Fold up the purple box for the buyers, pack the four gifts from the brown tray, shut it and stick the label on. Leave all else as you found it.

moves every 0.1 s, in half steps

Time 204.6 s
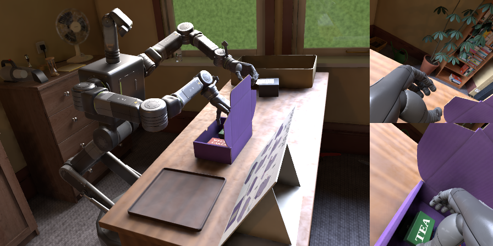C526 R531647543500600500587500450078t515500624i521593626m504593625r487594622l472595607e458606494 L559612580498541409400498501032t515477624i521430626m504430625r488430621l473428609e493569685

R481410478505504495500e490458475
R463434453514510485500e463486438
R460462448517510484500e454506432
R474484466511506491500
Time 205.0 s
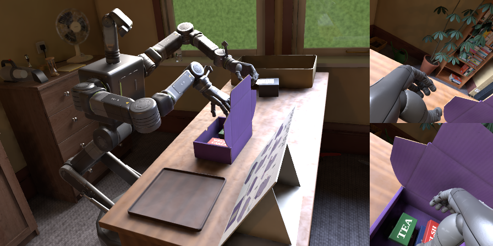C526 R525633536508599507584497446078t515500624i521593626m504593625r487594622l473595607e453601484 L559612580498541409400498501032t515477624i521430626m504430625r488430621l473428609e493569684

hold
hold
hold
hold
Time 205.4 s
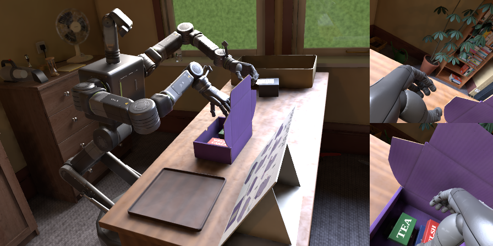C526 R525633535509599509584497445078t515500624i521593626m504593625r487594622l473595607e452601483 L560612580498541409400498501032t515477624i521430626m504430625r488430621l473428609e493569685

hold
R497498497
hold
hold
R471490463511506489500t500503500i500498500m500497500r500498500l500491502 L502508476501502498500e518518488
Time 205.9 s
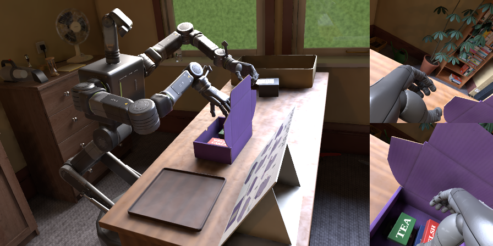C526 R525633535509599509584497445078t515500624i521593626m504593625r487594622l473595607e452601482 L559612580498541409400498501032t515477624i521430626m504430625r488430621l473428609e493569685

R443484428525512478500t500509500i500492500m500492500r500492500l500486502 L507518452e535530472
R427482403531516471500t500512500i500489500m500488500r500488500l500483502 L507524436501504498500e544540462
R426482405531516471500t500512500i500489500m500488500r500488500l500487500 L507518438501504498500e536534466
R427480410529516471500t500511500i500489500m500488500r500488500l500495500 L504512464500502500500e523524477
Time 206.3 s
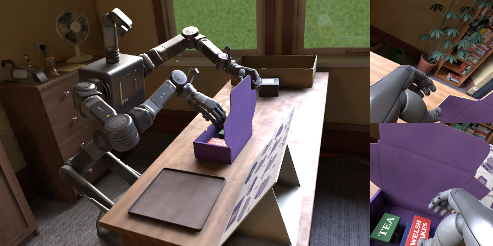C526 R513630519528593525577494436056t515511624i521583626m504582625r487583622l473577609e431607464 L561616569496542409400499504032t515477624i521430626m504430625r488430621l473428609e500575678

R428482414531516471500t500510500i500488500m500488500r500488500l500495500 Le508510492
R430482414530516473500t500509500i500493500m500495500r500495500 L499496502
R433482413528516472500t500503500i500494500m500495500r500495500
R443484414528516472500t500503500i500497500r500497500
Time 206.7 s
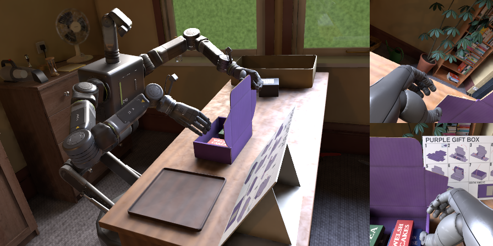C526 R502626504546580537569494428036t515521624i521573626m504573625r487573622l472573609e400611453 L562617568496542409400499504032t515477624i521430626m504430625r488430621l473428609e501576677

R463482417529514471500t500502499i500497499
R503480422531514471500t501514497i500492498m500496499
R539478426531516471500t500502500i500498500m500499500e471500500
R565476431531516471500t500509498i500495499m500497499
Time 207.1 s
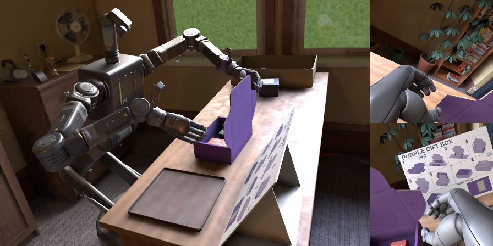C526 R498622488565560546560497420024t516528623i521567624m504569625r488570622l472572609e382610452 L561617567496542409400499504032t515477624i521430626m504430625r488430621l473428609e501576677

R569476438526516474500t499494501i500504501m500502500
R546484461517510482500
hold
Rt500497501
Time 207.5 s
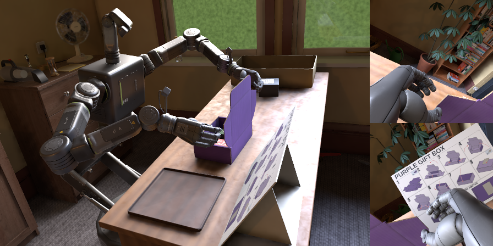C526 R510618477577542548553501415030t515524624i521569625m504570625r488570622l472572609e386613452 L562617567496542409400499504032t515477624i521430626m504430625r488430621l473428609e501576677

hold
hold
hold
R499498502 L499500502
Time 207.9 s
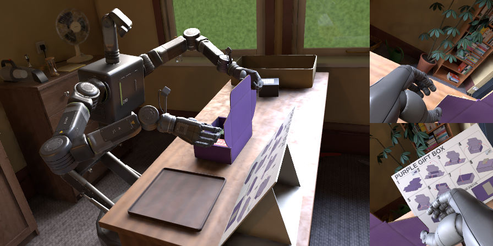C526 R510618477577542548553501415031t515523624i521570625m504570625r488570622l472572609e386613452 L562617567496542409400499504032t515477624i521430626m504430625r488430621l473428609e501576677

R501498504 L499500502
hold
hold
hold
R510504509 L497504487
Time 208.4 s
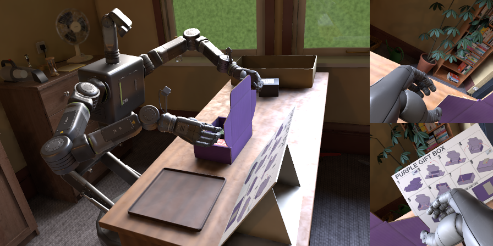C526 R510618478577542548553501415031t515523624i521570625m504570625r488570622l472572609e387614453 L562617568496542409400499504032t515477624i521430626m504430625r488430621l473428609e501577677

R522512517e516510500 L498510470e517522482
R532516521e538520506 L498516460e521532477
R532514519 L498516462e521534475
R530516519 L497516464e520532474
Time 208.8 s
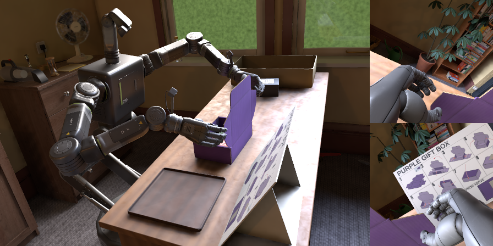C526 R516621481577542548553501415031t515523624i521570625m504570625r488570622l472572609e393617454 L562621561496542409400499504032t515477624i521430626m504430625r488430621l473428609e505582673

R526512518 L497512466e517530476
R515504512 L498502479e511520482
hold
hold
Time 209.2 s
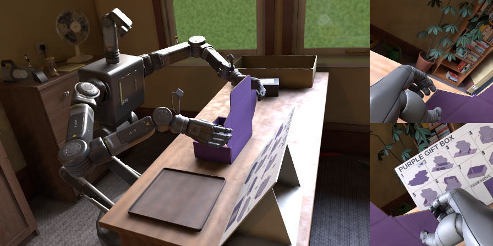C526 R520623484577542548553501415031t515523624i521570625m504570625r488570622l472572609e398620455 L562623556496542409400499504032t515477624i521430626m504430625r488430621l473428609e507586670

L498498501
hold
hold
hold
R498496499
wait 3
Rt500505500i500495500m500496500r500495500l500495500 Lt500497500i500506499m500504500r500504500l500505500
hold
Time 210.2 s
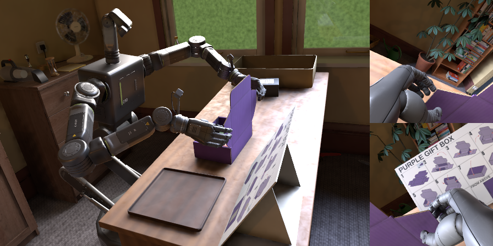C526 R520623484577542548553501415031t515523624i521570625m504570625r488570622l472572609e397619455 L562623556496542409400499504032t515477624i521430626m504430625r488430621l473428609e507586670

Rt500505500i500495500m500496500r500495500l500495500 Lt500497500i500506500m500504500r500504500l500505500
Rt500505500i500495500m500496500r500494500l500495500 Lt500497500i500504500m500505500r500504500l500505500
Rt500504500i500495500m500496500r500495500l500495500 Lt500497500i500504500r500504500l500504500
Rt500504500i500495500m500496500r500494500l500495500 Lt500497500i500505500m500505500r500504500l500505500
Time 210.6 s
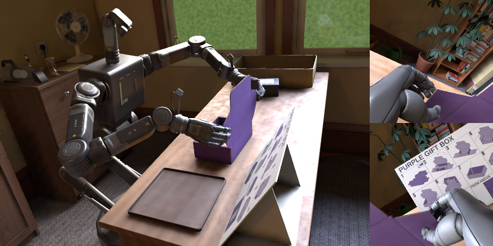C526 R520623483577542548553501415019t515530624i521563625m504565625r487563622l472566609e397619455 L562623556496542409400499504022t515473624i521437625m504436625r488435621l473435609e507586670

Rt500504500i500495500m500496500r500499500l500495500 Lt500497500i500504500m500505500r500505500l500504500
R498498501t500504500i500495500m500496500l500495500 Lt500497500i500504500m500505500r500504500l500504500
Rt500505500i500495500m500496500l500495500 Lt500496500i500505500m500505500r500505500l500504500
Rt500505500i500494500m500495500l500494500 Lt500496500m500505500r500505500l500504500
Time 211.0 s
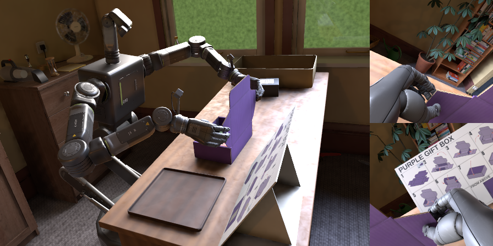C526 R520623484577542548553501415007t515535625i521556626m504559625r487561622l472559609e397619455 L562623556496542409400499504012t515469624i521443625m504442625r488441621l473440609e507586670

Rt500505500i500494500m500495500l500494500 Lt500496500i500505500m500505500r500505500l500504500
Rt500500499m500495500 Lt500496500i500505500m499500500r500505500l500505500
Rt500503499i500498499m500500499r500499499l501496500 Lt500496500r500505500l500504500
Rt501510497i499495498m500500499r500498499 Lt500496501l500503500
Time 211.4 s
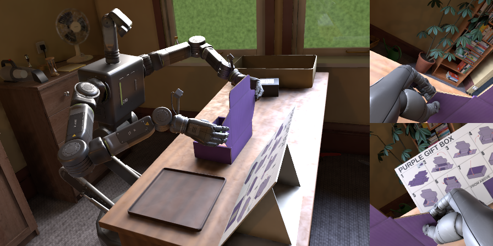C526 R520623483577542548553501415003t515535625i521553626m504555625r487562622l472553609e397619455 L562623556496542409400499504004t515465624i521448626m504444626r488446622l473445609e507586670

Rt502518495i499493497m500500499r500498499 Lt500499500m500501499l500502500
Rt502520493i499492497m500497499 Lt500494498i499505498m501503499r500504500l500504500
Rt502518493i499491496m500496498 Lt501488495i499508496m501505498
Ri499490496m500495498r500498499 Lt501484494i499510496m501505498r500503499
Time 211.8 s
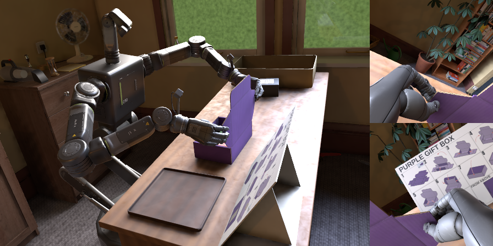C526 R520623484577542548553501415000t515539624i521552626m504556625r487561621l473551609e397619455 L562623556496542409400499504001t515463624i521449625m504445625r487449623l472450609e507586670

R495498503500510500500 L491498502500492500500r501504498
R487500511500524500500t502516494 L482498505500478500500t502484494m500504499e497530510
R481498518500536500500 L473498507500466500500e500544506
R480498521500540500500 L471498507500460500500e505544495
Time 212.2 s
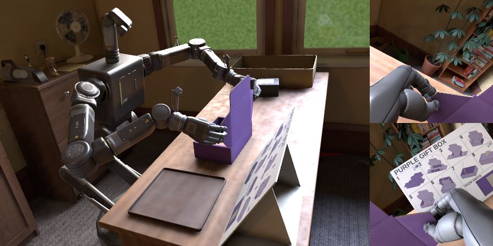C526 R518623485581542540544501410000t515539624i521552625m504556625r487560621l473551609e400622456 L560623557505542409400499494000t515462624i522450625m504446625r487449622l473450609e507590671

R483498522500538500500 L472498505500462500500e509540484
R485498525500534500500 L473496501500466500500e510534478
R484498529500530500500 L469496498498470499500e511534474
R484498535500526500500 L464498496498476499500e512534470
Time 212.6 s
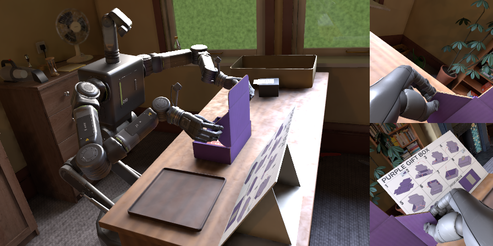C526 R515623488589542516517501402000t515540624i521552626m504556625r487561621l473551609e409628461 L555623558530543415406500467000t515462624i522450625m504445625r487448623l473450609e508598668

R489496539500518500500 L461496491498482499500e510534470
R493496542500512500500 L461496485499486502500e511536466
R499496541500508500500 L462496479e508536463
R503498540i499488495m501497499 L466498474498498499500i498510496l500501500e507536469
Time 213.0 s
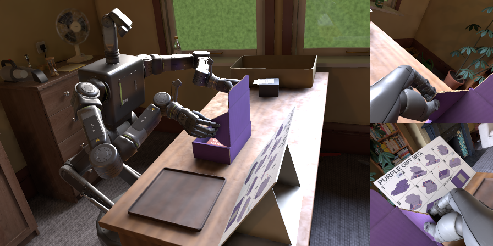C526 R513623494590542506507501400000t515541624i521553626m504554624r487559620l473551609e417631466 L549623557539543418410499457000t516462624i522449625m504447625r488450622l473450609e510605662

R508498539 L470496473e505536468
R510500540498498501500t500515494i499488495m500499500 L472498472501500498500e505538468
R508502538494498498500 L472504474499502496500e502540469
R503508536489496493500 L470508479497502489500e498540479
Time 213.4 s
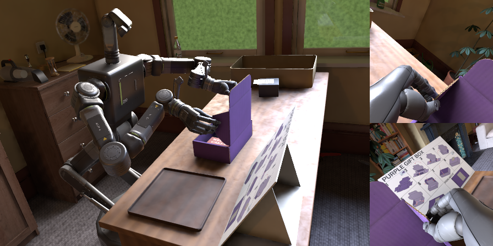C526 R514623500591542503504499400000t517540624i521556626m504554624r487559620l473551609e423633469 L544622552541542419411501455000t517463624i520447626m504449624r488453621l473451609e511612656

R492516535487496488500 L468516489497502482500t499484494m500499500e491548489
R485522533483496487500 L465522499496504478500e484556500
R481528532481496486500t498514495 L465528505496504476500e478562506
R479532530479496486500e475542514 L469532506497502474500t497483494i500514495m500502499e473566509
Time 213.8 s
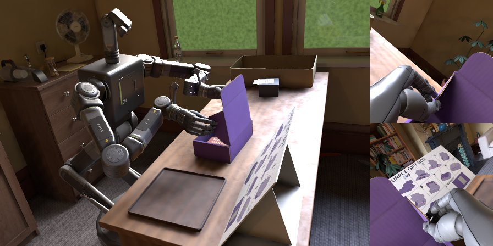C526 R511625504594534498502489401001t517540624i521557627m504555625r487559620l473551609e422637471 L539625553546534418412511455002t518464625i520445627m504448624r488453621l473451609e508622656

R482534528479496486500e467552522 L472532505497500474500e469566506
R482538526479498486500e464556525 L472536505497500474500e469558506
R485542523479498486500e467546522 L474538503497500474500
R488544522479498486500t497514494i499483494m501500500e469540521 L479540500497500474500
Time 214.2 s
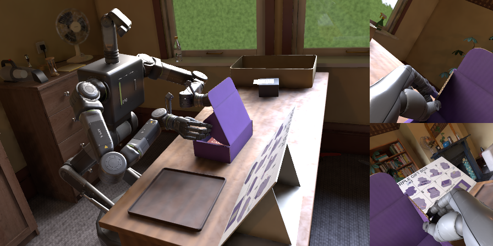C526 R506631507598520491497473404001t517540624i521558627m504554624r487559620l473551609e415646475 L534631556555521419417527451002t518464625i521445627m504450623r488453621l473451609e502634658

R490546520479500486500e470540525 L482542499497498474500
R493546519481502486500t497513495m500498499e474536526 L482542499497498474500t496483494
R498538516484500491500e483524518 L484532498497500481500
R501524511 L491518495
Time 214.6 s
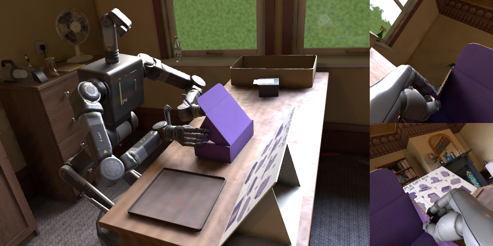C526 R503637510599507486490461408001t517540624i522559627m504553624r487559620l473551609e410653480 L531638557560508420424538447002t517464625i521444627m504450623r488453621l474451609e498640657

hold
R507510506 L496504491t496483493l495501500
hold
R508510508501498504500t498522490i497474489m501497498 Lt498491497i500508498l497501500
R508508510505502505500t499529485i497470486m501495497r501498500 Lt501500500i501500500l500501500
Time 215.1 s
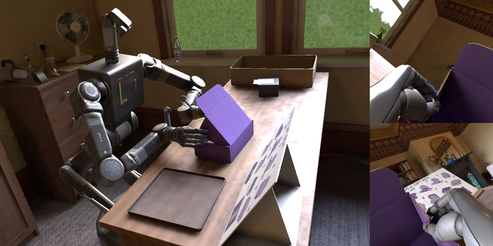C526 R503638510599506486489461409000t517540624i522559627m504553624r487559620l473551609e410654480 L531638558560507420425539447003t517465625i521444627m504450623r488453621l476450609e498640657

R509506511507502506500 L492502512t500501500i500499500m500499500r500499500l499500500
Ri496472487 L485496554t499501500i500496501m500498500r500498500l500499500
Ri497471486r500498500 L492478581510506501500t499501499i499497500m500497500r500497500l499498500
L513452582526512505500t500502500i500493501m500496501r500496500l499496500
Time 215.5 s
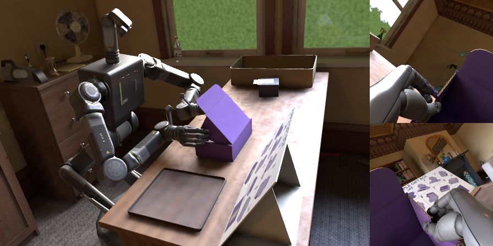C526 R504638511598507484487464408000t516541624i522557627m505552623r488557620l473551609e412655482 L529637566558510419423540450007t517467625i521442628m504448623r488451620l476449610e496636667

R501506504 L536432566539518509500t499507499i500492498m500490501r500486501l498488500e495378611
L546420552545522510500t499511499i500487499m500486501r500482501l497481500e487364600
Ri497471486r500498500 L540414530546522513500t499514499i500487498m500485501r500479501l497478500e486378573
L524406502546522513500t499516500i500484499m500484501r500480500l499481500
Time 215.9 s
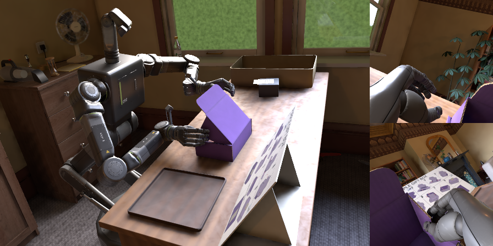C526 R504638511598508484488464408000t516541624i522557627m505552623r488555620l473551609e412655483 L537623577545538419415546474030t516477624i520430626m504435624r488434621l473431610e494612687

L509404475544522512500t500517500i501484499m500483501r499480500l499481499
L502400461544522512500t500517500i501483500m500482501r500485501l500483498
Rr500498500 L497408451546522513500t500510500m500484500r500488500
L488422437547524511500i500494500m500490500r500493500e551426433
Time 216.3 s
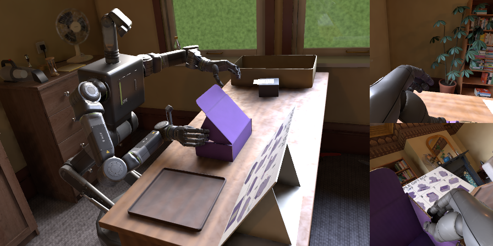C526 R504638511598508484488464408000t516541624i522557627m505552623r488554620l473551609e412655483 L538607572531562428410543498066t515495624i521412626m504416626r488414622l473410609e499597683

L480444422549524511500e556424410
L473470408549524511500e553426388
Rr500498499 L466486397548524513500
L463498394548522513500
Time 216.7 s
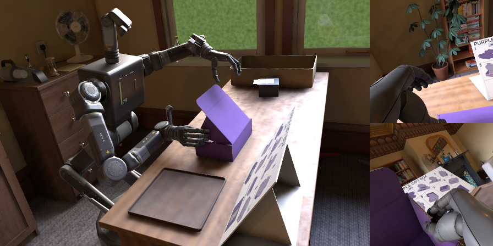C526 R504638511598508484488464408000t516541624i522557627m505552623r488552620l473551609e412655483 L532598554513587452409529529073t515497624i521409626m504409625r488409622l473408608e510582662

L463496392549522511500
L463496392547522511500
Rt499528486m500497499 L467496408539520509500
L479498449522512504500
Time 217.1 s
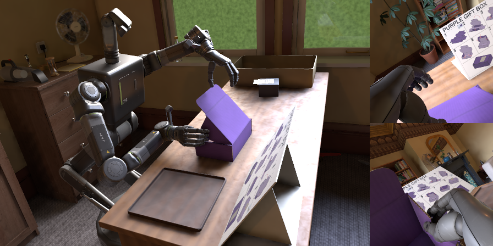C526 R504638511598508484488464408000t516541624i522557627m505552623r488550619l473551609e412655483 L525598536500598479413511548073t515497624i521409626m504409625r488409622l473408608e513572632

hold
hold
hold
Ri497470485
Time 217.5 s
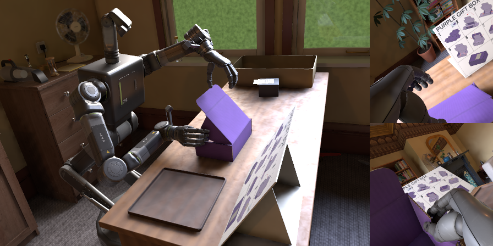C526 R504638511598508484488464408000t516541624i522557627m505552623r488550619l473551609e412655483 L524598532499599485414507551073t515497624i521409626m504409625r488409622l473408608e512571629

L499500502e499496504
L495518511500496500500e500500506
L490538520500492500500e504512516
L485552523e507524519
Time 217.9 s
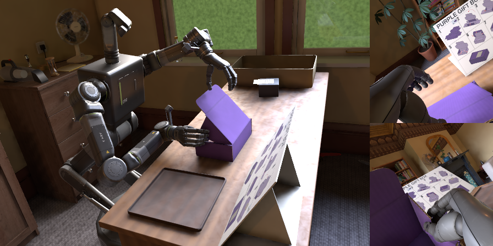C526 R504638511598508484488464408000t516540624i521556627m505552623r488550619l473551609e412655483 L523601533499599485413507550073t515497624i521409626m504409625r488409622l473408608e513572631

L478548519e505518518
L477542515e505516514
L478534513
L483534510
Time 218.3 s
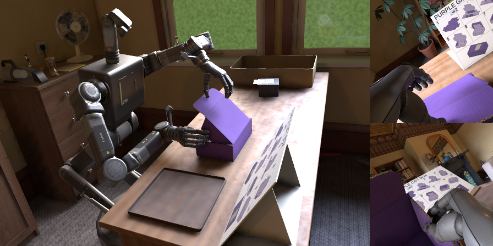C526 R504639511598508484488464408000t514539624i521556627m505551623r488550619l473551609e412655483 L520610537500599484413507548071t515495624i521409626m504409625r488409622l473408608e514575634

Rt501530485m500499500 L485536508t499503500
L490538506500498500500
L493538504
L499540502t499503500
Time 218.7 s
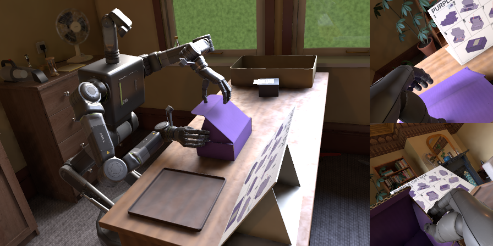C526 R504639511598508484488464408000t514539624i521555626m505551623r488550619l473551609e412655483 L518616538499599484412507547072t515496624i521409626m504409625r488409622l473408608e514579635

L502540499
Rt503531485 L507538496499500496500t500503500
L510532494498500493500
L512526493495500488500
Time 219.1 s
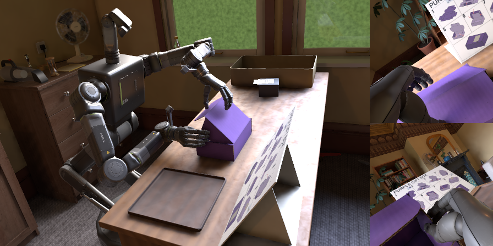C526 R504639511598508484488464408000t514539624i521555626m505551623r488550619l473551609e412655483 L519623537500599484412508547075t515499624i521409626m504409625r488409622l473408608e515582634

L515524492492500485500
L519520491489500480500
L522516489489500480500t500498500
L517510492494500486500t500496500
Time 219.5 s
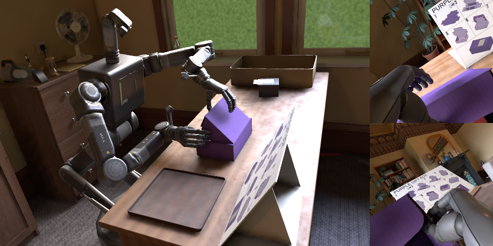C526 R504639511598508484488463408000t514539624i521555626m505551623r488550619l473551609e412655483 L523627535511597478414521546078t515502624i521409626m504409625r488409622l473408608e515586635

L507504496496500493500t500494501
Lt500493501
Lt500493501
Lt500492501
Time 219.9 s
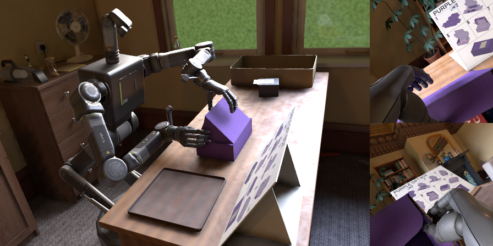C526 R505639511598508484488464408000t514539624i521555626m505551623r488550619l473551609e412655483 L524627534514596476415524546076t515501624i521409626m504409625r488409622l473408608e515587635

Lt500497501i500503500m500503500r500503500l500507501
L499502502502500501500t500499500i500508500m500509500r500508500l500509501
Rt503531485m500501500 L497504503503500503500i500511500m500512500r500511500
L495502503503500503500t500499500i500506500m500507500r500506500e499490498
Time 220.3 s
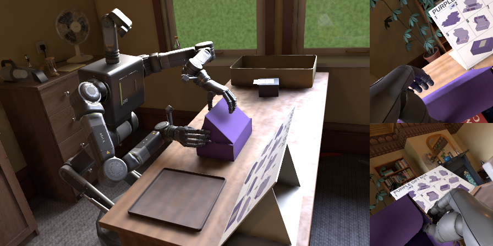C526 R504639511598508484488464408000t514539624i521555626m505551623r488550619l473551609e412655483 L524628535512597478414522547070t515501624i521416626m504417625r488416622l473416609e515587635

L495502503503500503500t500492501i500498500m500497500r500501500l499499500e499490498
Rm500496497 L495500503t500491501i500497500e499496496
L493504504503500503500t500487501i500501500m500499500r500501500l499500500
L493502502503500503500r500504500l500504500
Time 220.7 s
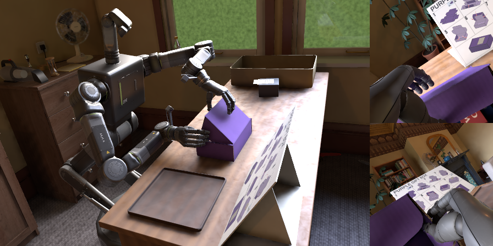C526 R504639511598508484488464408000t515539624i521555626m505550622r488550619l473551609e412655483 L522628535511597479414519547068t515498624i521416626m504415625r488417622l472415609e515586634

L495500503503498503500i500503500
L498500501l500502500
Ri498471485m500498499 Lt500493500i500502500m500503500r500502500l500502500
Li500503500r500502500l500502500
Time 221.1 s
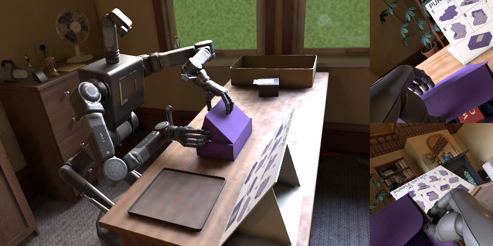C526 R504639511598508484488463408000t515539624i521555626m504550622r488550619l473551609e412655483 L521629536508598481413516547059t515492625i521419626m504418625r488421622l472419609e515585634

Lr500502500
Lt501494500
hold
Rt502522491i498479491m500499500
